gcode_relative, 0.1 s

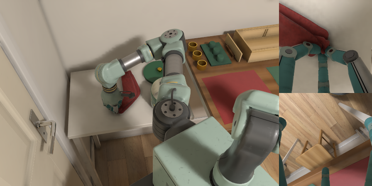R 379 59 154, 0 0 -100, 0 100 0, 142, tips 0 -82 147, 71 41 147, -71 41 147. L -4 568 17, 0 -1 -100, -13 -99 0, 1, tips 0 2 146, 14 -9 142, -2 -8 146. Base. Camera -197 -73 884, 30 58 -75, 87 -50 -4

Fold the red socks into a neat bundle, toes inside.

T2 G91 G1 X2.1 Y1.4 Z6.7 A0.0 B0.0 C0.0 S7.9
